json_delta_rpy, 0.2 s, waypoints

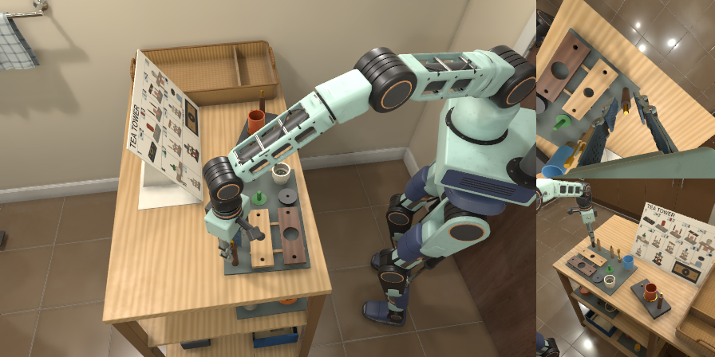R 537 440 95, 0 0 -100, 17 98 0, 37. Base. Camera 308 851 969, 19 -58 -79, -95 -31 0

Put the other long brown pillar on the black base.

{"arm": {"position": {"x": 0.0, "y": 0.0, "z": -0.6}, "grip": 0.09}}
